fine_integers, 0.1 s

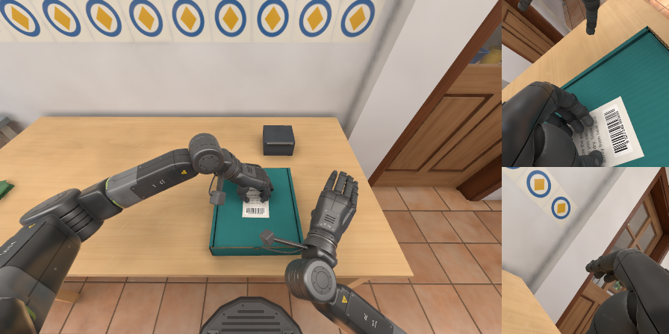R 377 -200 144, 71 -40 -57, 50 -28 82, 96, tips 15 -12 123, 21 106 124, 4 106 126, -13 107 121, -28 103 103. L 409 -12 80, 5 -2 -100, -13 99 -3, 30, tips 15 -24 124, 21 -69 126, 4 -69 126, -13 -70 122, -27 -72 109. Base. Head 0 46. Camera 94 0 573, 66 0 -75, 0 -100 0
37743,-20022,14357,19357,11400,5868,9600,1503,-1200,12279,2095,10586,12415,371,10633,12561,-1266,10714,12134,-2809,10317,10292,40867,-1159,7967,-2001,30906,-387,2988,1507,-2414,12377,2137,-6902,12555,410,-6903,12552,-1287,-7014,12184,-2739,-7232,10919,0,0,0,1,7982

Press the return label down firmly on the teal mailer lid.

37777,-20042,14341,19364,11404,5865,9600,1508,-1215,12275,2089,10613,12426,377,10653,12558,-1261,10734,12128,-2818,10350,10279,42241,-1327,8378,-1851,30980,471,2932,1538,-2393,12414,2086,-6984,12529,409,-6984,12560,-1290,-7008,12187,-2735,-7225,10917,1,7,0,3,7983
